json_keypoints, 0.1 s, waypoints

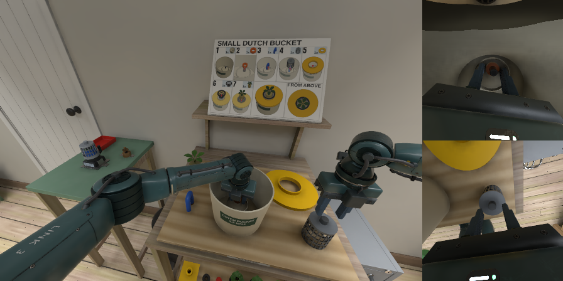R 361 -351 144, 0 0 -100, -25 -97 0, 42. L 505 -135 36, 23 -11 -97, -42 -91 0, 35. Base. Camera 119 -6 529, 86 -6 -51, -7 -100 0
{"right": {"points": [360.4, -350.8, 264.1, 368.6, -320.7, 144.2, 353.0, -380.5, 144.0]}, "left": {"points": [478.1, -122.4, 152.4, 493.6, -160.3, 36.2, 516.9, -110.1, 36.1]}, "base": [0.0, 0.0, 0.000]}

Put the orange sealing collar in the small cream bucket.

{"right": {"points": [360.2, -351.1, 264.7, 368.4, -321.0, 144.8, 352.8, -380.8, 144.6]}, "left": {"points": [477.1, -122.0, 152.5, 493.9, -159.5, 36.5, 516.5, -109.8, 36.5]}, "base": [0.5, 0.5, 0.000]}
